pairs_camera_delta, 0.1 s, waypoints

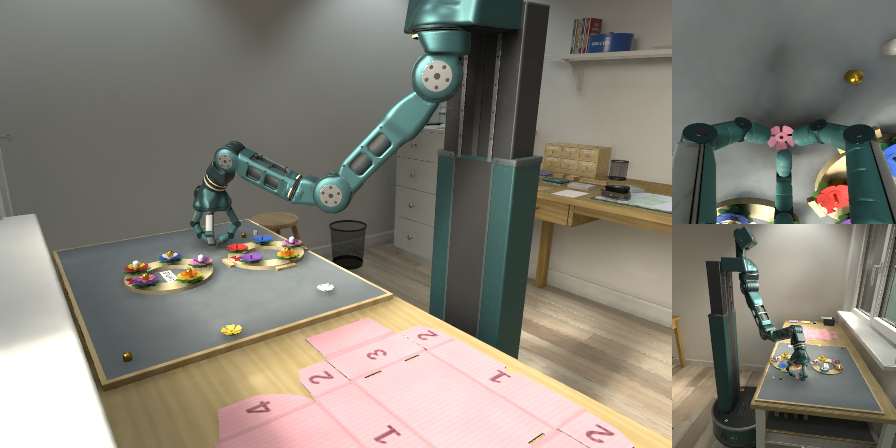R -315 51 1256, 0 96 28, 89 12 -43, 25, tips 0 -25 136, 17 10 137, -16 9 137. Base. Camera 416, 0 -96 -28

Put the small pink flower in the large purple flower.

position x=+10 y=-16 z=-15 rotation rx=+0.4 ry=+0.4 rz=+0.1 grip=-1 thumb thumb_x=+0 thumb_y=+0 thumb_z=+0 index index_x=-2 index_y=-1 index_z=+0 middle middle_x=+0 middle_y=+0 middle_z=-2
